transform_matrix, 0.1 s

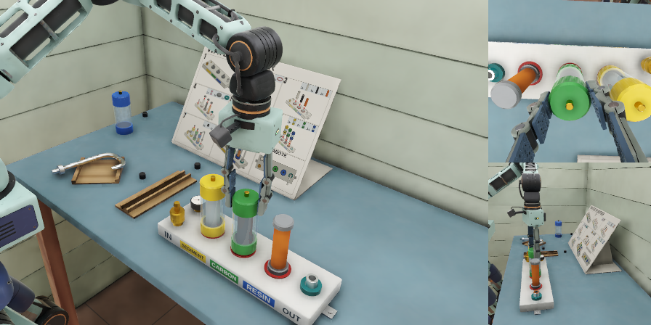R 354 -385 999, 0 0 -100, -31 95 0, 50. Base. Camera -163 -768 1471, 68 52 -52, 63 -78 4
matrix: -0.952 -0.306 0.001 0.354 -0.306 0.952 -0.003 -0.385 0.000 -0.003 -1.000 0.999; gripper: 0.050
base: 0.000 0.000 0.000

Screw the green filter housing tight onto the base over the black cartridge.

matrix: -0.952 -0.306 0.001 0.353 -0.306 0.952 -0.003 -0.385 0.000 -0.003 -1.000 0.999; gripper: 0.064
